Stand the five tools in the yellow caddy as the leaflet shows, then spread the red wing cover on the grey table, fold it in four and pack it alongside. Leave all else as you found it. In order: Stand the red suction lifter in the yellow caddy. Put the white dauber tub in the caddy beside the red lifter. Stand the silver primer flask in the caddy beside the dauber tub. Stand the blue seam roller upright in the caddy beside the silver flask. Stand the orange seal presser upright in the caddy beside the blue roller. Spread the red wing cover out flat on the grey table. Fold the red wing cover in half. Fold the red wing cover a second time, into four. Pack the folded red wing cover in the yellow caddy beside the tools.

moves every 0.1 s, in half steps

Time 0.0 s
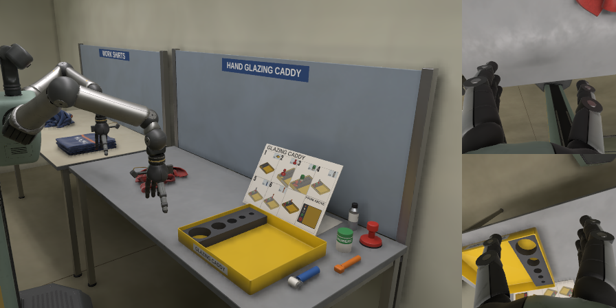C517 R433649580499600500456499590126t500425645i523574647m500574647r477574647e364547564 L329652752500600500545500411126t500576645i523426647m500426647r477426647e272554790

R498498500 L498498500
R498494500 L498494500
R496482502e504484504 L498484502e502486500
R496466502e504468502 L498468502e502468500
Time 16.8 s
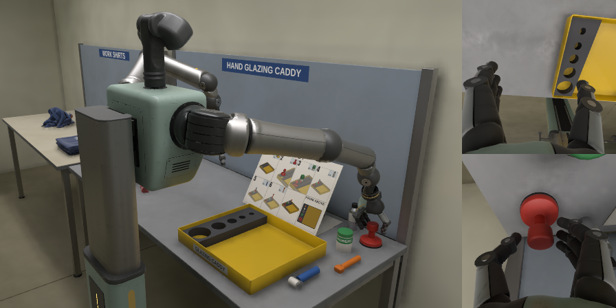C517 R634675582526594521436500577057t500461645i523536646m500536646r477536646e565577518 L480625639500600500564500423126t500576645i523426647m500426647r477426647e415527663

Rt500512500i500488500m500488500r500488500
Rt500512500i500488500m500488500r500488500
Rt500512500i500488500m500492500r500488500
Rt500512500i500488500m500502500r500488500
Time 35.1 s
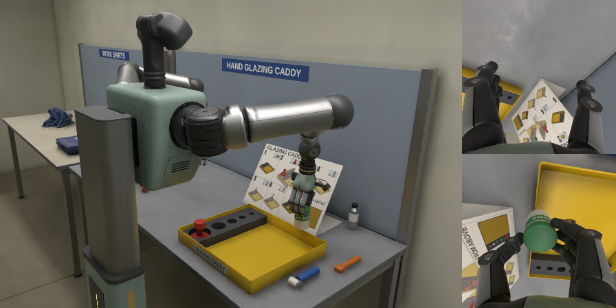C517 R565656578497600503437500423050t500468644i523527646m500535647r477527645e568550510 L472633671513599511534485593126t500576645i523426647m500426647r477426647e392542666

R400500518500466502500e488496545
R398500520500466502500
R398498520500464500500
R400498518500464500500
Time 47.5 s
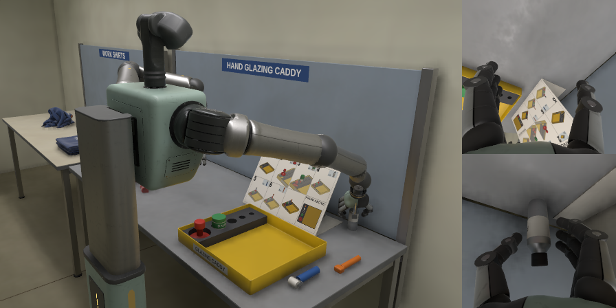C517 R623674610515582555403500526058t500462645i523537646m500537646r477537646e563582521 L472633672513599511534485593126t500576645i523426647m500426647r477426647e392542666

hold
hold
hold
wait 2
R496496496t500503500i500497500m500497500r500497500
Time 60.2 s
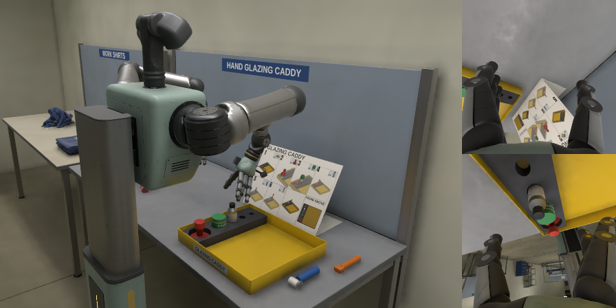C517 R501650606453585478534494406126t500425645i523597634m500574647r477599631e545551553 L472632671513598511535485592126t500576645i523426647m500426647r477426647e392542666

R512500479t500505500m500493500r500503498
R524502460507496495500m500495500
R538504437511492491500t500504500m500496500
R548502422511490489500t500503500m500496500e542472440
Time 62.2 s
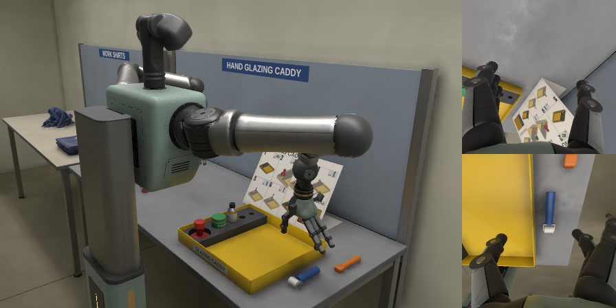C517 R555657525501600505569503428112t500434645i523602629m500564646r477600631e562555455 L472632671513598511535485592126t500576645i523426647m500426647r477426647e392542666

R538560441503492488500
R529554453503492490500
R517536468503496492500e477526466
R508520481503498494500
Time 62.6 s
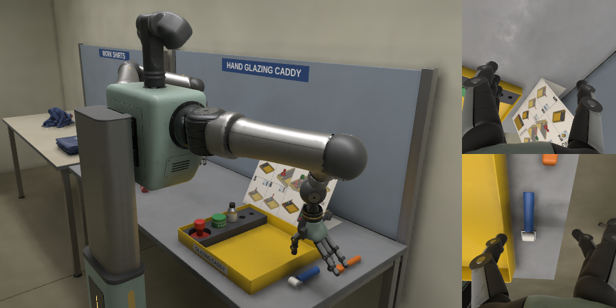C517 R562669515507599508573500431112t500434645i523603629m500564646r477600631e556563443 L472632671513598511535485592126t500576645i523426647m500426647r477426647e392542666

R501506492
hold
hold
hold
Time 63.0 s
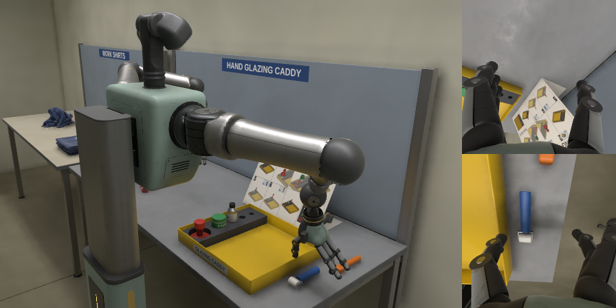C517 R563669514508599509573500432112t500434645i523603629m500564646r477600631e555563442 L472632671513598511535485592126t500576645i523426647m500426647r477426647e392542666

hold
hold
R498498502
hold
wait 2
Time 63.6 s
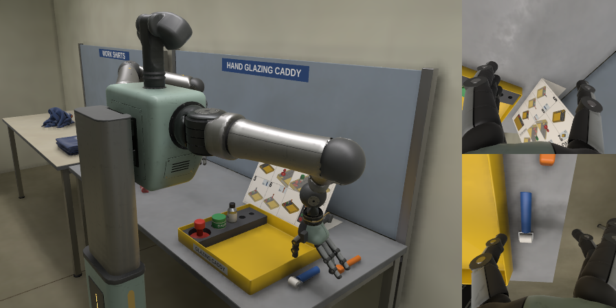C517 R563669515508599509573500432112t500434645i523603629m500564646r477600631e555563442 L472632671513598511535485592126t500576645i523426647m500426647r477426647e392542666

R492502495t500497500m500503500
R487506493t500496500m500504500
R479512488500498500500
R475520484500496500500
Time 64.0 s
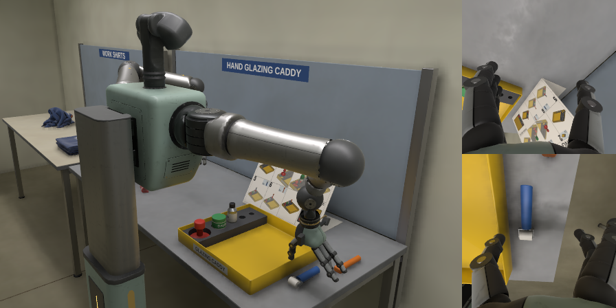C517 R560672513508599509574500433119t500431645i523603629m500568646r477600631e555564441 L472632671513598511535485592126t500576645i523426647m500426647r477426647e392542666

R477526484
R481532488500498500500
R489538493
R496542496
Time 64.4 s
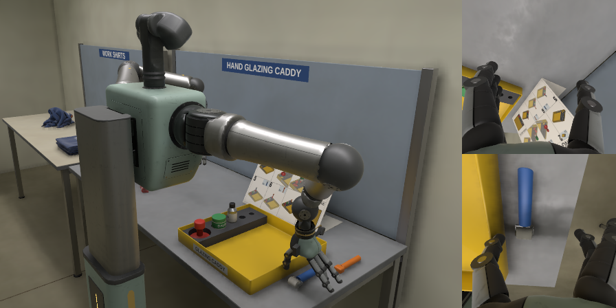C517 R556678511508599509575500434120t500431645i523603629m500568646r477600631e554566441 L472632671513598512535484592126t500576645i523426647m500426647r477426647e392542666

R498542498
R498538498
R496526500
R498516500
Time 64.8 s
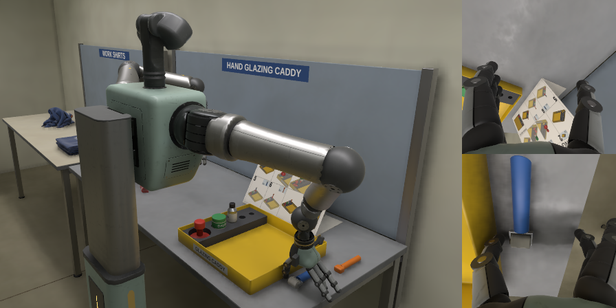C517 R556687511507599509575500434120t500431645i523603629m500568646r477600631e556569444 L472632671513598511535485592126t500576645i523426647m500426647r477426647e392542666

hold
hold
hold
hold
R496500496
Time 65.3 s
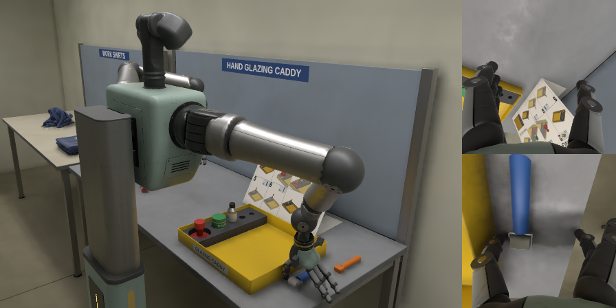C517 R556688511508599509575500434120t500431645i523603629m500568646r477600631e556569445 L472632671513598511535485592126t500576645i523426647m500426647r477426647e392542666

R493502493t500502500m500498500r500502498
Rt500506500m500494500
R496500498t500509500m500491500
Rt500511500m500489500
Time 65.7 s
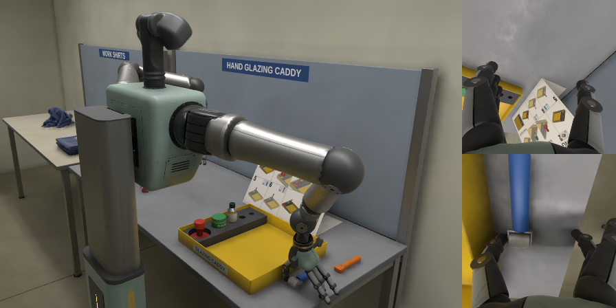C517 R555688510508599509575500434107t500436645i523603629m500561647r477600632e556569444 L472632671513598511535484592126t500576645i523426647m500426647r477426647e392542666

Rm500489500
Rt500507500m500489500
Rt500506500m500488500
Rt500507500m500488500
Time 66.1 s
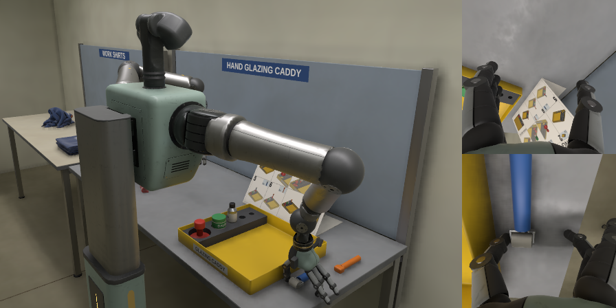C517 R555688510507599509575500434087t500443645i523603629m500548646r477600632e556569444 L472632671513598511535485592126t500576645i523426647m500426647r477426647e392542666

Rt500508499m500488500
Rt500509499m500488500
Rt500509500m500488500
Rt500509500m500495500
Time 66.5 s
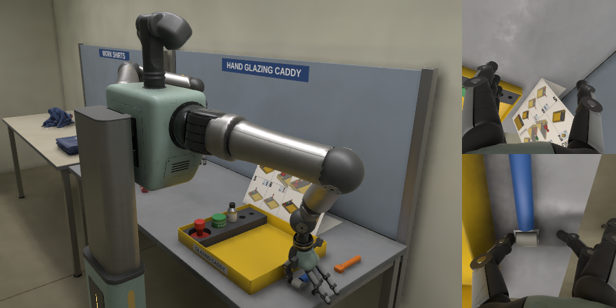C517 R556688510508599509575500434069t500451645i523603629m500538646r477600632e556569444 L472632671513598511535485592126t500576645i523426647m500426647r477426647e392542666

Rt500509500m500495500
Rt500509500m500496500
Rt500509500
Rt500510500
